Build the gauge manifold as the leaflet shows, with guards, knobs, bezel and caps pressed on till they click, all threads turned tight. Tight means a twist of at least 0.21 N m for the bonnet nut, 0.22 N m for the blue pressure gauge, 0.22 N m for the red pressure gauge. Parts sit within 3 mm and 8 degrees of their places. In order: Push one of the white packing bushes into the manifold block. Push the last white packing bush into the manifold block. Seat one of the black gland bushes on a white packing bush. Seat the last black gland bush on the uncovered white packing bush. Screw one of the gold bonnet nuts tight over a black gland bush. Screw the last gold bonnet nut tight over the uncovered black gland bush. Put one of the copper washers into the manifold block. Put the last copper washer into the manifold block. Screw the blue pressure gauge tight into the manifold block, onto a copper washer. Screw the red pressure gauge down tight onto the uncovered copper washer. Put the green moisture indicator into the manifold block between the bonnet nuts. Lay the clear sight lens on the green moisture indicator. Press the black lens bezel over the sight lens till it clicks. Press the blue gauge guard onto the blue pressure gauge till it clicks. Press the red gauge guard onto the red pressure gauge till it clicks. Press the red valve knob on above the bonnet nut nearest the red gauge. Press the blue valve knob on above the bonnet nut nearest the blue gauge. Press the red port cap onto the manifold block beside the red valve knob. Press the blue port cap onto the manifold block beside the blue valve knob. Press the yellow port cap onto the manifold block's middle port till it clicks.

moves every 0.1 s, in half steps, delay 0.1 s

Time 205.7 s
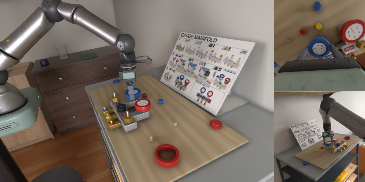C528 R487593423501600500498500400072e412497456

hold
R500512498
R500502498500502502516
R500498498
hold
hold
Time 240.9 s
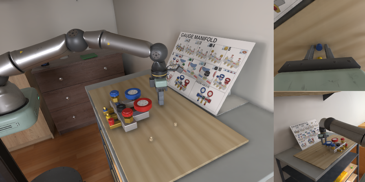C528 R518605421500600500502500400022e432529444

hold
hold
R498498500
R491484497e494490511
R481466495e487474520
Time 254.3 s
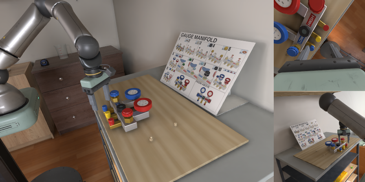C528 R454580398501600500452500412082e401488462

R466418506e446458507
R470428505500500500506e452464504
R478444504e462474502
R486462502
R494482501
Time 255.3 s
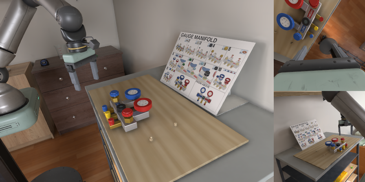C528 R447564400500600500452500412090e388479463

hold
hold
hold
hold
hold
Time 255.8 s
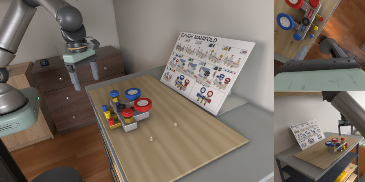C528 R447564400500600500452500412090e388479463

done
